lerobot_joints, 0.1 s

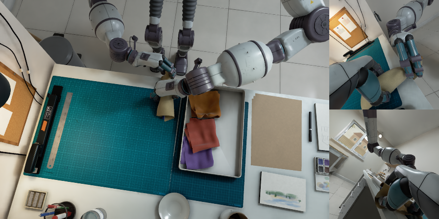R joints 16 26 -24 114 97 -44 -78, 470 44 19, 22 70 -68, 19 65 74, 13, tips 22 41 153, 30 74 154, 6 75 154. L joints 77 45 -76 108 78 -53 -30, 583 46 27, 0 3 -100, -8 100 3, 39, tips 21 -29 153, 30 -88 154, 6 -89 154. Torso joints 467. Base. Camera 952 77 1038, -29 -3 -96, -14 99 1
{"right_j1.pos": 16.1, "right_j2.pos": 26.2, "right_j3.pos": -23.9, "right_j4.pos": 113.7, "right_j5.pos": 97.2, "right_j6.pos": -43.6, "right_j7.pos": -78.2, "right_grip.pos": 11, "right_thumb_x.pos": 22.1, "right_thumb_y.pos": 41.0, "right_thumb_z.pos": 152.7, "right_index_x.pos": 29.9, "right_index_y.pos": 74.0, "right_index_z.pos": 154.3, "right_middle_x.pos": 6.1, "right_middle_y.pos": 74.8, "right_middle_z.pos": 154.3, "left_j1.pos": 76.8, "left_j2.pos": 45.2, "left_j3.pos": -76.4, "left_j4.pos": 108.4, "left_j5.pos": 78.0, "left_j6.pos": -53.1, "left_j7.pos": -30.5, "left_grip.pos": 33, "left_thumb_x.pos": 21.4, "left_thumb_y.pos": -28.6, "left_thumb_z.pos": 152.7, "left_index_x.pos": 29.6, "left_index_y.pos": -87.6, "left_index_z.pos": 154.2, "left_middle_x.pos": 6.0, "left_middle_y.pos": -88.7, "left_middle_z.pos": 154.4, "t1.pos": 467.4, "forward.pos": 0.0, "left.pos": 0.0, "turn_left.pos": 0.0}

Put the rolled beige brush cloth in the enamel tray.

{"right_j1.pos": 17.1, "right_j2.pos": 27.4, "right_j3.pos": -25.0, "right_j4.pos": 115.2, "right_j5.pos": 93.8, "right_j6.pos": -42.7, "right_j7.pos": -73.7, "right_grip.pos": 9, "right_thumb_x.pos": 22.0, "right_thumb_y.pos": 42.3, "right_thumb_z.pos": 152.4, "right_index_x.pos": 29.9, "right_index_y.pos": 74.0, "right_index_z.pos": 154.1, "right_middle_x.pos": 6.1, "right_middle_y.pos": 73.8, "right_middle_z.pos": 154.3, "left_j1.pos": 76.8, "left_j2.pos": 45.2, "left_j3.pos": -76.4, "left_j4.pos": 108.4, "left_j5.pos": 78.0, "left_j6.pos": -53.1, "left_j7.pos": -30.5, "left_grip.pos": 38, "left_thumb_x.pos": 21.0, "left_thumb_y.pos": -25.0, "left_thumb_z.pos": 152.7, "left_index_x.pos": 29.5, "left_index_y.pos": -91.1, "left_index_z.pos": 154.2, "left_middle_x.pos": 6.0, "left_middle_y.pos": -91.6, "left_middle_z.pos": 154.4, "t1.pos": 467.4, "forward.pos": 0.1, "left.pos": 0.0, "turn_left.pos": 0.0}
